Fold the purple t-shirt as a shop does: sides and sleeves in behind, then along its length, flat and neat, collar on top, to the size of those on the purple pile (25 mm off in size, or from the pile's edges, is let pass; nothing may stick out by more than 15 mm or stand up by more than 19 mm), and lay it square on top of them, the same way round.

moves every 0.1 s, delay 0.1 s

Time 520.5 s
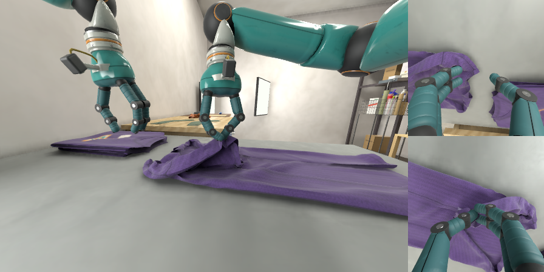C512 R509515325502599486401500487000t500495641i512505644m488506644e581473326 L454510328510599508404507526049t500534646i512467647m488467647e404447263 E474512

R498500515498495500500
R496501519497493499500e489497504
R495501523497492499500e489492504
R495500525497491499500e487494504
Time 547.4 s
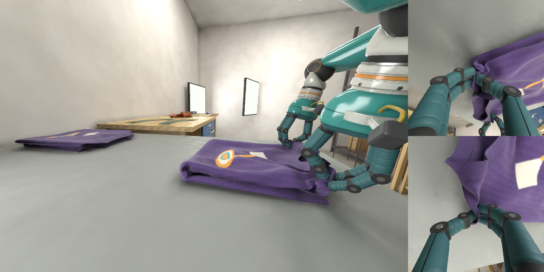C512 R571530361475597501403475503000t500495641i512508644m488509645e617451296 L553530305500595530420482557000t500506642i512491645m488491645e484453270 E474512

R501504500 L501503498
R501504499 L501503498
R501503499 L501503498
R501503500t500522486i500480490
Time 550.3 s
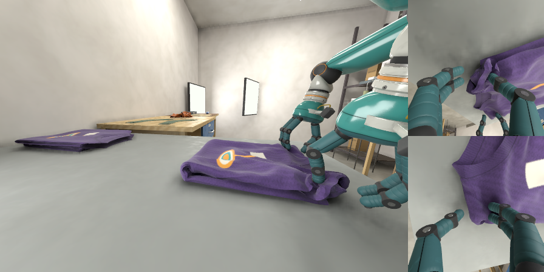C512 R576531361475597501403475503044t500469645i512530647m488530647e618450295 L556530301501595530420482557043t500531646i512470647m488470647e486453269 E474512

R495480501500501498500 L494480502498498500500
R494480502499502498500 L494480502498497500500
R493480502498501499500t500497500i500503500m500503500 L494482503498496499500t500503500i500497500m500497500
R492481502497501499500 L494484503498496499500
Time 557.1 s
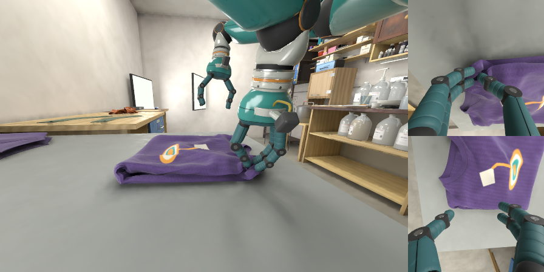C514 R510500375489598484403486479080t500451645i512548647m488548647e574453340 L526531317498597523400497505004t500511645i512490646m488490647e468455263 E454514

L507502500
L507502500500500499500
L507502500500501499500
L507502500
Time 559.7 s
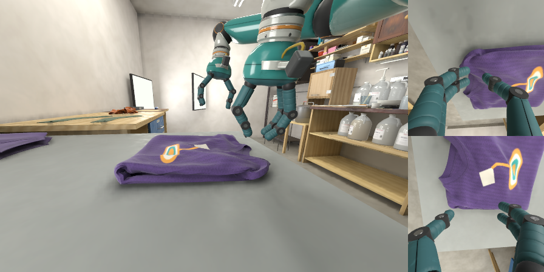C514 R510500375489598484403486479080t500451645i512548647m488548647e574453340 L525512318498598520400497503024t500521645i512480647m488480647e468446261 E454514

L482486501498499501500t500506500i500494500m500494500
L481487501498499501500i500496500m500496500
L479489501498498501500t500506500i500494500m500494500
L478490501498498501500t500504500i500496500m500496500
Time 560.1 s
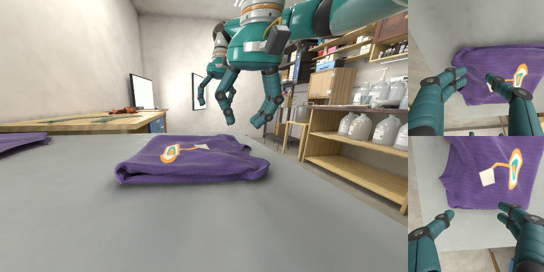C514 R510500375489598484403486479080t500451645i512548647m488548647e574453340 L517506318496598517400496501036t500527645i512474647m488474647e462443260 E454514

L477491501498498501500t500506500i500494500m500494500
L478493501498499500500t500503500i500496500m500496500
L481495501498499500500t500506500i500494500m500493500
L485497501t500504500i500496500m500496500
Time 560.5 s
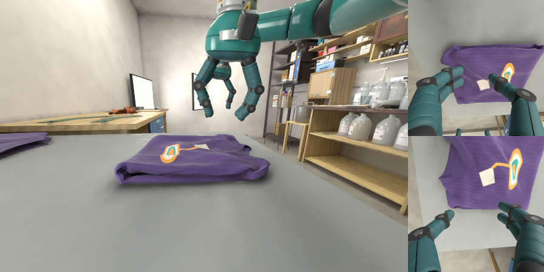C514 R510500375489598484403486479080t500451645i512548647m488548647e574453340 L508504318495599515400495499045t500532646i512469647m488469647e457442260 E454514

L490498500t500507500i500493500m500493500
L493499500500499501500i500495500
hold
hold
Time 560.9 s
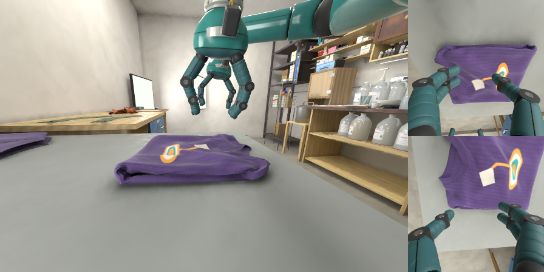C514 R510500375489598484403486479080t500451645i512548647m488548647e574453340 L504503318494599514400494498059t500539645i512463647m488462647e453441259 E454514

hold
hold
B501502500
B505505500
B509510501
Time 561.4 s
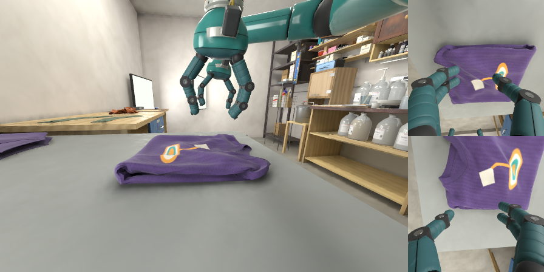C514 R510500375489598484403486479080t500451645i512548647m488548647e574453340 L504503318494599514400494498060t500539645i512462647m488462647e453441259 E454514

B514516501
B518521501
B522525502
B525529502
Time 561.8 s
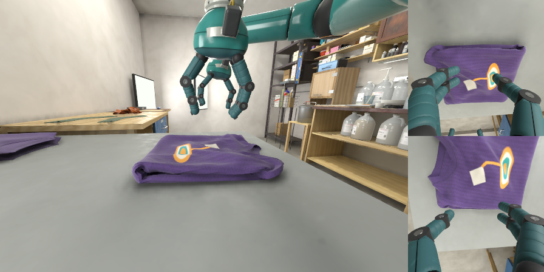C514 R509500375489598484403486479080t500451645i512548647m488548647e576453340 L504503318494599514400494498060t500539645i512462647m488462647e455441260 E454514

B528532502
R499500500 B530535502
B532537503
B532537502
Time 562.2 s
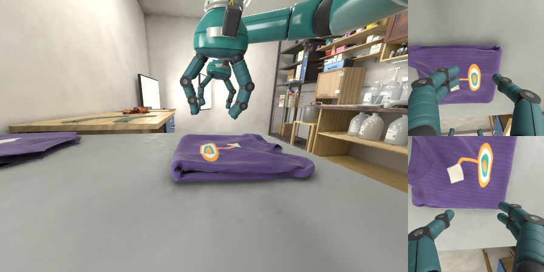C514 R510500375489598484403486479080t500451645i512548647m488548647e574453340 L504503318494599514400494498060t500539645i512462647m488462647e453441259 E454514

B532537502
B531536502
B530534503
B528532502
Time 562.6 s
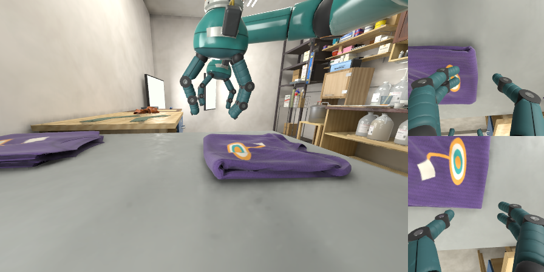C514 R510500375489598484403486479080t500451645i512548647m488548647e574453340 L504503318494599514400494498060t500539645i512462647m488462647e454441259 E454514

B525529502
B522525502
B518521501
B514516501
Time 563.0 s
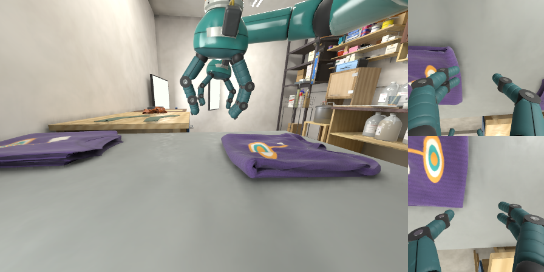C514 R510500375490598484403486479080t500451645i512548647m488548647e574453340 L504503318494599514400495498060t500539645i512462647m488462647e454441259 E454514

B509510501
B505505501
hold
hold
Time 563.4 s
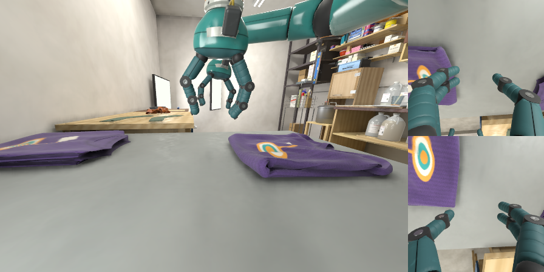C514 R510500375489598484403486479080t500451645i512548647m488548647e574453340 L504503318494599514400495498060t500539645i512462647m488462647e453441259 E454514

hold
hold
hold
E503500
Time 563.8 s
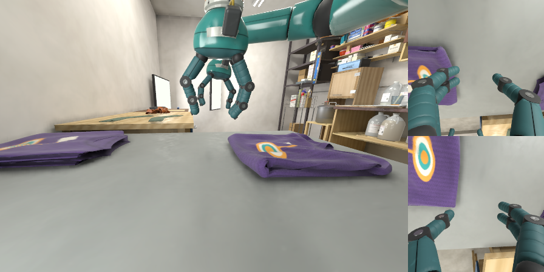C514 R510500375489598484403486479080t500451645i512548647m488548647e574453340 L504503318494599514400494498060t500539645i512462647m488462647e453441259 E454514

E522498
E553495
E588491
E612489
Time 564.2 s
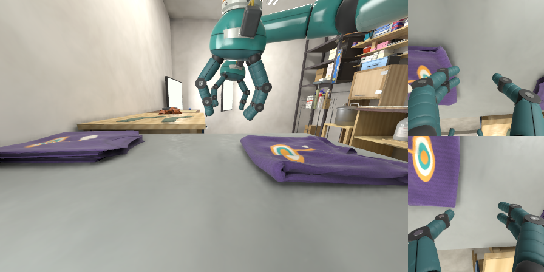C513 R528501373487598485401486491080t500451645i512548647m488548647e587453330 L516503317496599515401494510060t500539645i512462647m488462647e458441265 E461513

E621488
E610490
E583492
hold
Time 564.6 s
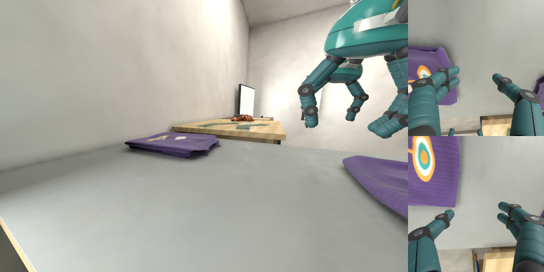C511 R598502339482598494410486542080t500451645i512548647m488548647e627454271 L559504297504599515419494559060t500539645i512462647m488462647e483443281 E492510

hold
hold
hold
hold
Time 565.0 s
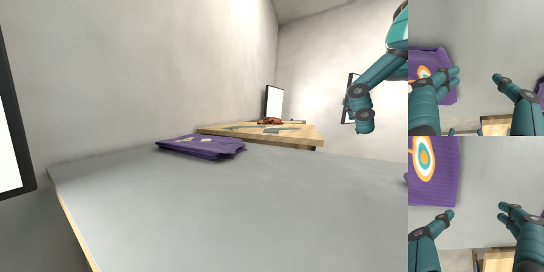C510 R606502331481598495414486549080t500451645i512548647m488548647e630455262 L564504292505599514424494565060t500539645i512462647m488462647e487443282 E496510

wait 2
R498500502t500502500i500499500m500499500 L498500502t500498500i500501500m500501500
R496500503t500508500i500495500m500495500 L496499504t500491499i500506499m500506499
R493499507501501500500t500504500i500497500m500497500 L493498508t500498500i500502500m500502500
R490499510502501500500t500504500i500495500m500495500 L489497512t500488498i500510499m500510499
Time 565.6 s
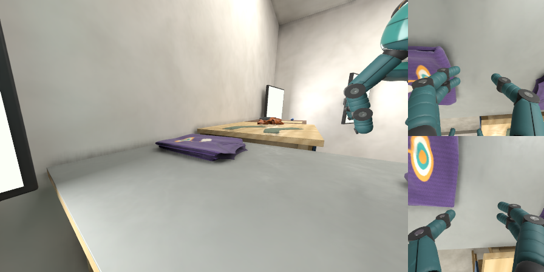C510 R604502333481598495414486549072t500456646i512545647m488545647e630455263 L563504294505599514424494565051t500534645i512466646m488465646e485442283 E496510

R486498514503501500500t500503500i500495500m500495500 L484496516501499499500t500498500i500503500m500503500
R482498517503502500500t500504500i500495500 L481496519t500494500i500504500m500505500
R478498520504503500500t500504500i500495500m500495500 L478495523501499500500t500485497i500512498m500512498
R476498522504503499500t500505500i500495500m500495500 L476494526501499500500t500497501i500504501m500504501
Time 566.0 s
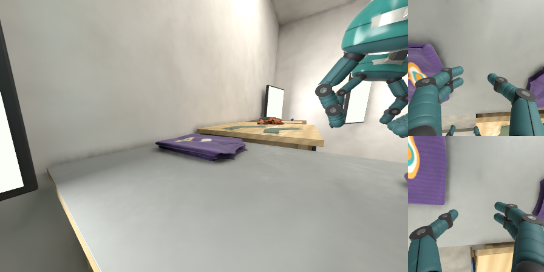C510 R597501340481598501415483551064t500459646i512540647m488540647e627457269 L555502302506599516423494564037t500526645i512472646m488472646e477441287 E496510

R476498523504502499500t500505500i500495500m500495500 L475494527i500500501m500500501
R476498523504502500500t500505500i500495500m500495500 L475495528501499499500t500497500i500503500m500503500
R476498523505503500500t500505500i500495500m500495500 L475496528t500500501i500502500m500503500
R475498524505503500500t500505500i500495500m500495500 L475496527502499500500t500494499i500505499m500505499
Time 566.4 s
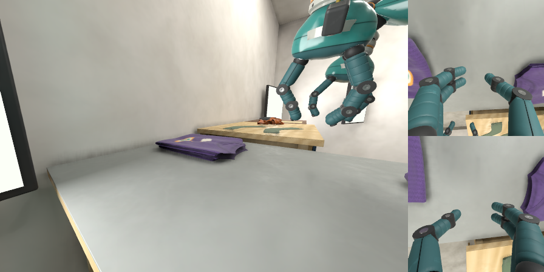C510 R587500350482598507417481553053t500465646i512535647m488535647e622459277 L544500314507598517422494563029t500522645i512476646m488476646e467441291 E496510

R475498524504502500500t500505500i500495500m500495500 L475496527t500500501i500502501m500502501
R475499523504502500500t500505500i500495500m500495500 L476497527501499500500t500495498i500504499m500504499
R476499523505503500500t500505500i500495500m500495500e485500516 L476498528501499499500t500485495i500512497m500512497
R476500524505503500500t500505499i500496499m500496499e483500517 L476498529t500496500i500504500m500504500
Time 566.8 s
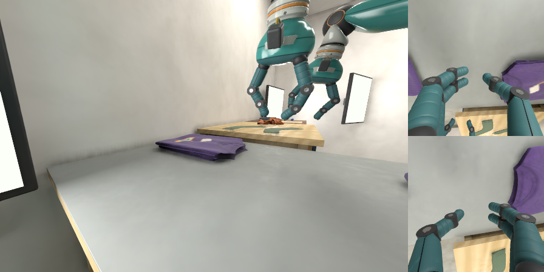C510 R577500359482598513419478554043t500470646i512530647m488530647e617460284 L535499324507598519422493562023t500519644i512479646m488479646e460441293 E496510

R475500524505502500500t500515495i500488497m500488497e481500518 L476498529502500500500t500500502i500502501m500502501
R475500524505502500500t500505500i500495500m500495500 L476499528502499500500t500503502i500499501m500499501
R475500523505502500500t500502501i500497501m500496501 L476500528t500489496i500509497m500509497
R475501523505502500500t500500502i500498501m500498501 L476501529501500500500t500497501i500504501m500504501
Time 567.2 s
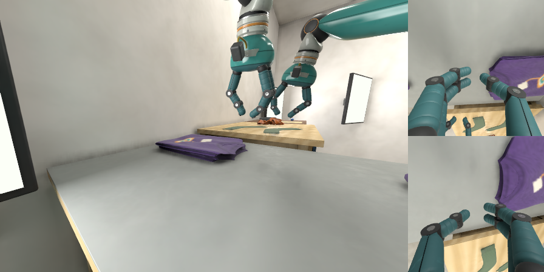C510 R567500369483596520421475555025t500480644i512522646m488522646e609461291 L525499336507597521421493561014t500515645i512484646m488484646e452442295 E496510

R475500524506501500500t500502501i500496500m500496500 L477500529502500500500i500502501m500502501
R476500524506501500500t500504500i500495500m500495500 L477500528503500500500t500502503i500501502m500501502
R476500524506502501500t500504500i500496500m500495500 L477500529t500497499i500502499m500502499
R475500524506502501500t500504500i500496500m500495500 L477500529502500499500t500489495i500508497m500508497
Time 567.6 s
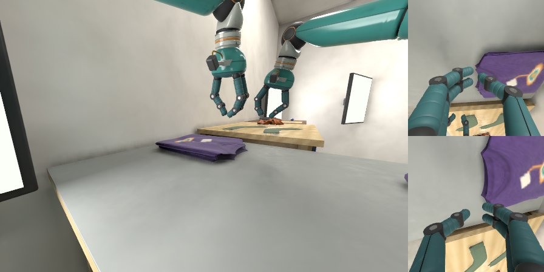C510 R556500380483595528422470555020t500481645i512519646m488518646e599462298 L514499348508597524421491561006t500512646i512488646m488488647e446444297 E496510

R475501524506502500500t500504500i500496500m500495500 L478500529502500499500t500498500i500501500m500501500
R475500524506501500500t500504500i500496500m500495500 L478500529502500500500t500496498i500504499m500504499
R477500522505501501500t500504500i500496500m500495500 L480501527502500500500t500506503i500498502m500498502
R480500520505501501500t500504500i500496500 L483500524
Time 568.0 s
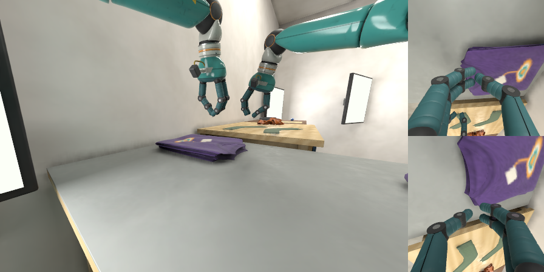C510 R546500390483592535424465554011t500486645i512514646m488513647e588463303 L505499361509596526421491561000t500506643i512492645m488492645e443447297 E496510

R483500517504501500500t500504499i500497499m500496499 L486500520502500500500
R487500513503501500500t500511495i500491497m500491496 L489500515
R491500508502501500500t500501500i500499500m500498500 L492500510
R495500505502501500500t500505498i500496499m500496499 L496500506
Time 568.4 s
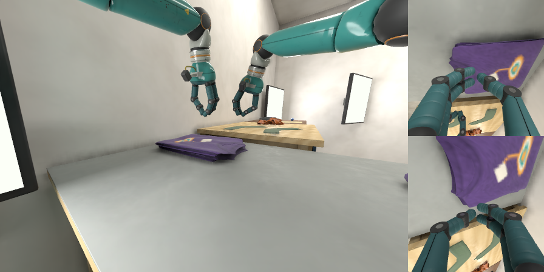C510 R539500397483590540425462554000t500494643i512508645m488506645e579463306 L499499369509596528421490561003t500511645i512490647m488490647e444449298 E496510

Rt500495503i500502502m500504502
Rm500504501 L500500501
hold
hold
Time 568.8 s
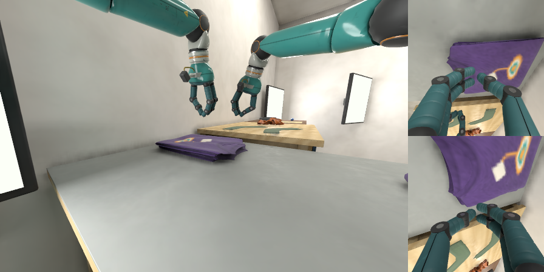C510 R538500398483590541425461554002t500490645i512509646m488509646e577463307 L499499370509596528421490561003t500511646i512490647m488490647e444449298 E496510

R500501501 L500501501
R499502502 L501502502
R497505503501500500500 L502505503501500499500
R497507505 L504507504
R496510507502499500500 L505510506501499499500
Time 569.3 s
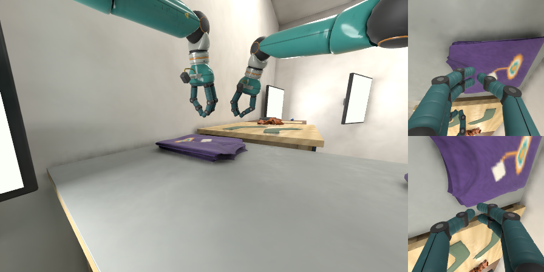C510 R537501398483589542425461553004t500490645i512510647m488510646e577464307 L499500371509595528421490561003t500511646i512490647m488490647e444450298 E496510

R495511508502499499500 L506512507501499499500
R494515509503500499500 L506516508501499498500
R493517510503500499500 L507518508502500498500
R494519509503500500500 L507519508502500498500
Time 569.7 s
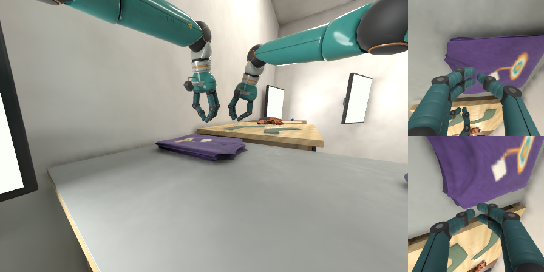C510 R535507402484588545424460551004t500489645i512510647m488510646e572468308 L502506374511595530420491559003t500511646i512490647m488490647e448455299 E496510

R495518508504500500500 L506519508502499498500
R496519507504500499500 L505520507
R496519506503499499500e498507500 L504520506502500498500
R498520505503499500500 L504521504502500498500
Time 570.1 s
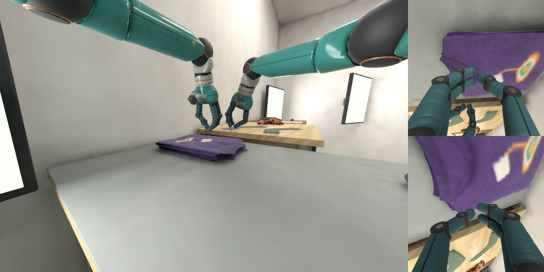C510 R533514406484586549424458549004t500489645i512510647m488510646e571471308 L504513377513594532419491559003t500511646i512490647m488490647e451459300 E496510

R499520503502500500500 L503520504
R499518502 L503518503501500499500
R499516502501500499500 L502516502501500499500
R499513501 L500513501501500499500
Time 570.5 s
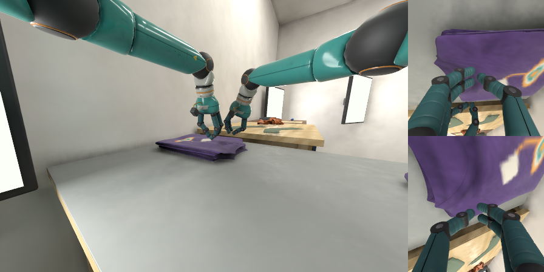C510 R532522407484585551423457548004t500489645i512510647m488510646e570475309 L505522379515593534419492558003t500511646i512490647m488490647e451465300 E496510

R499511501 L500510501
R500507500501500500500 L500507501
R500504500 L501504500
L501502500
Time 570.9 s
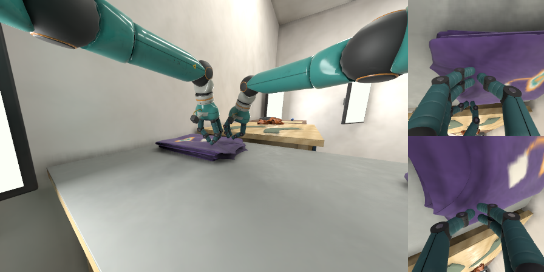C510 R532526408485584552423457547003t500490645i512510647m488510646e570477308 L506526379515593535419492558003t500511646i512490647m488490647e451467300 E496510

Rt500499500
hold
R500501500
Rt500498501
hold
R500501500
R500502500t500498501 L500501500
R500503500 L500503500
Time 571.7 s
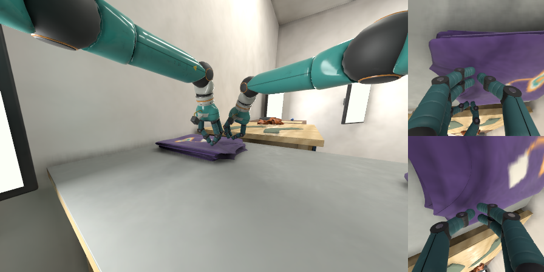C510 R532527408485584552423457547004t500490645i512510647m488510646e570477308 L506526379515593535419492558003t500511646i512490647m488490647e451467300 E496510

R500504500
R500504500t500497501 L500503500
R500505500 L500504500
hold
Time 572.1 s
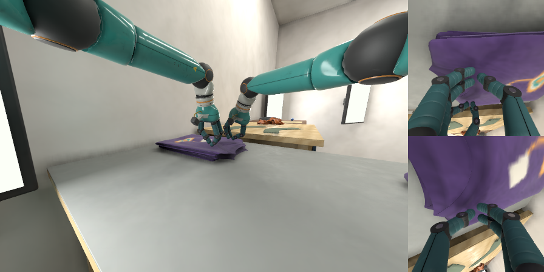C510 R532527408485584552423457547003t500490645i512510647m488510646e570477308 L506527379516592535419492558003t500511646i512491646m488490647e451467300 E496510

hold
Rt500495502 Li500498501
L499502501
hold
Li500498501
Rt500494502 Li500498501
hold
R501503500
R501502499t500494503
R502502498 Li500497501
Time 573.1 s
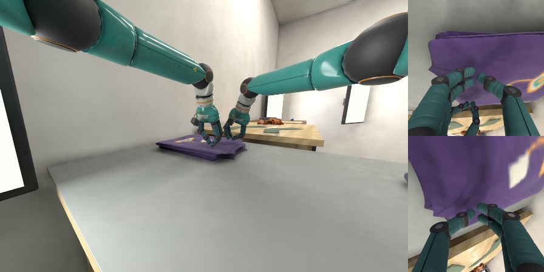C510 R532527408485584553423457547003t500490645i512510647m488510646e570478308 L506527379516592535419492558003t500511646i512491646m488490647e451468300 E496510

Rt500494503
R503503499t500494502
R503503498
R504503498
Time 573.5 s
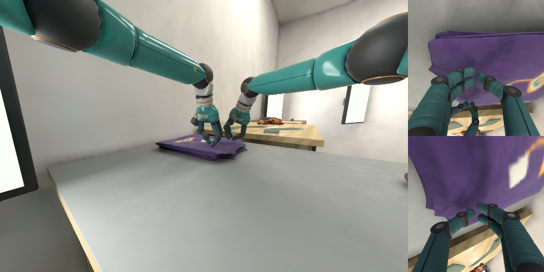C510 R533527407485584553423456547004t500489646i512510647m488510646e572478308 L506527380516592535419492558003t500511646i512490646m488490647e451467300 E496510

R503503498 Li500498502
R503503498
R503503498
R503503499t500494502 Li500497502
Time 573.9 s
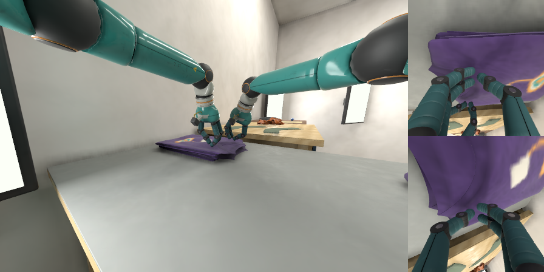C510 R533527406485584553423456547004t500489646i512510647m488510646e574478308 L506527379516592535419492558003t500511646i512490647m488490647e451467300 E496510

hold
R502503500
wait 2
Rt500493502
Li500496501
R501502500 L500502500
R501500500 L500500500
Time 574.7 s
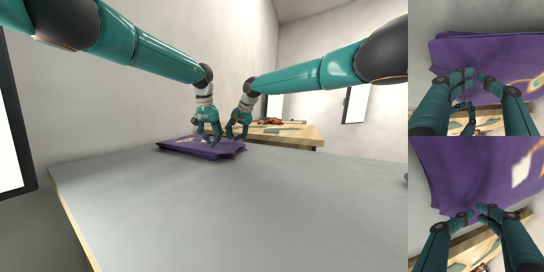C510 R534527406485584552423457547004t500489645i512510647m488510646e574478308 L506527379516592535419492558003t500511646i512490647m488490647e451467300 E496510

R501497500 L500496500
R501493500 L500492500
R501490500t500496501 L500489501501500500500i500500499
R500490500499500500500t500502500 L499490501i500502499
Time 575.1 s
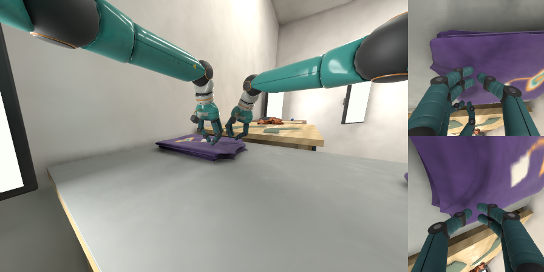C510 R534525406485584552423457547010t500483647i512510647m488510646e575477308 L506525379515593535419492558005t500511646i512487648m488490647e451466300 E496510

R499491499t500505499 L496491500501500501500i500503499
R497493497499500499500t500505498 L491492500501499501500
R495493494498500499500t500504499 L483493501502499502500
R493494491497500499500t500502499 L477494501502500502500
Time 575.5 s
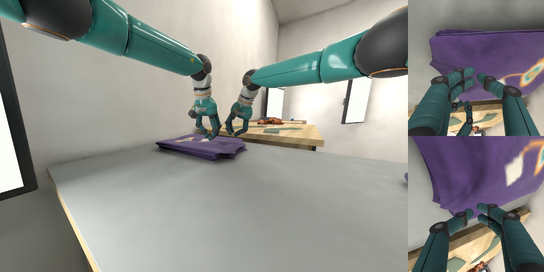C510 R533521404486585550423459548005t500488646i512510647m488510646e574474308 L502521380513592537419489557003t500511646i512490647m488490647e446463300 E496510

R490495488 L471494502502500502500
R489496486498500499500 L467495503502499502500
R489498486497500499500 L465496503502499502500
R488498485497500500500 L464497503
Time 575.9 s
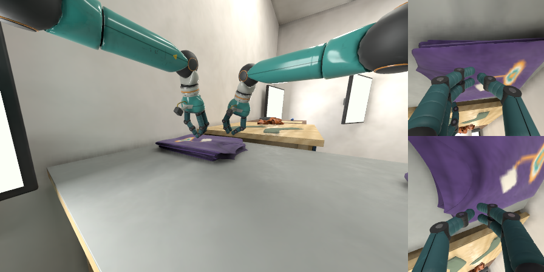C510 R529519399487587548422461549004t500489645i512510647m488510646e576473308 L488518381510591540419484556003t500511646i512490647m488490647e434460300 E496510

R487499484497500500500e503494499 L465499503502500502500
R487499485497500499500 L469500504502500502500
R486499485497500499500 L470500504502499502500
R484501483496500499500 L469502505502499502500
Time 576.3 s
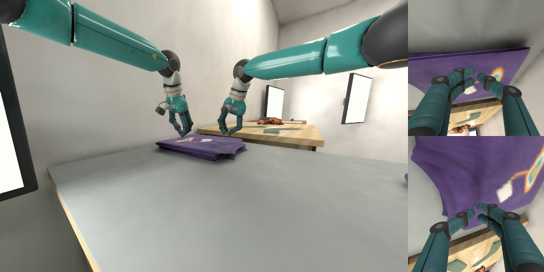C510 R524519393488589544422464551004t500489645i512510647m488510646e576471307 L476518382508590543419481556003t500511646i512490647m488490647e426459299 E496510

R481502482496500499500 L469502506502500502500
R479502481496500499500 L469503506502500502500
R478503481496500499500 L469505505502499502500
R478503481496500499500 L469506505502499502500
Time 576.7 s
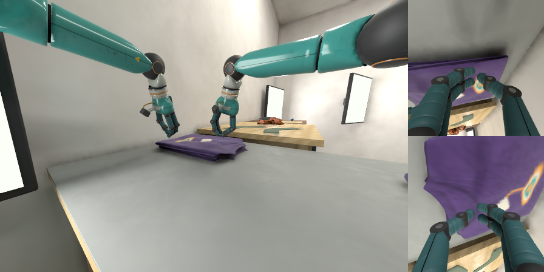C510 R514520384489591539422468553004t500489645i512510647m488510646e573471308 L460519385505589546419477554003t500511646i512490647m488490647e416460296 E496510

R480504484496500499500 L473506506502500502500e488500496
R482505487496500500500 L477507505502500502500
R486506491496500500500 L482509504502499502500
R490506495 L487511503502499502500
